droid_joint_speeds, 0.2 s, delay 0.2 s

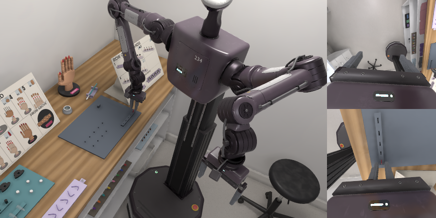R joints 7 90 -91 127 -7 -37 -106, 96 -323 894, 0 0 -100, 34 -94 0, 18. L joints -22 138 18 91 -77 43 114, 472 412 1324, 0 0 -100, 0 -100 0, 110. Torso joints 919. Base. Camera 1032 569 2064, -60 -44 -66, -69 71 15

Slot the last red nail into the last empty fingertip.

[-0.01, -0.06, 0.00, -0.07, 0.01, 0.01, 0.00, 0.84, 0.00, 0.00, 0.00, 0.00, 0.00, 0.00, 0.00, 0.00, 0.000, 0.000, 0.000, 0.00]
